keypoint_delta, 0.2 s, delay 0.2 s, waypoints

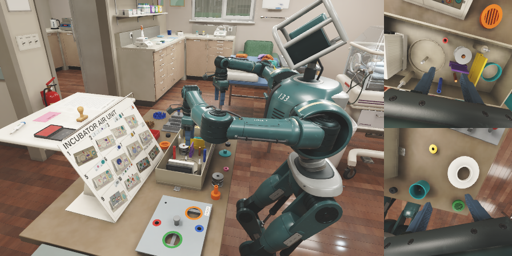R 160 473 1281, 0 100 0, -27 0 96, 72. L 0 519 921, 0 100 0, 24 0 97, 54. Base. Camera 630, 1 45 89, 100 -2 0

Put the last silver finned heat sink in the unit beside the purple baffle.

R500500499499500501500499501 L563496409501500500501501500 B500500500
